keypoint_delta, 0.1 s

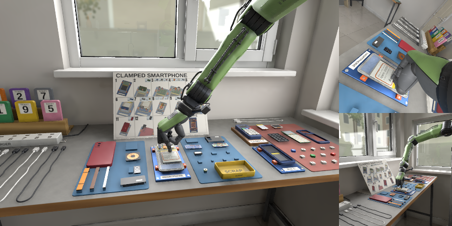R 7 340 612, 3 100 -1, -99 2 -17, 0, tips 21 44 80, 18 45 124, 6 44 75, -10 40 66. Base. Camera 375, 1 32 95, 100 -2 0

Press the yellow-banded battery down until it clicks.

R500500489t500501500i499502501m500499500r500500500 B500500500
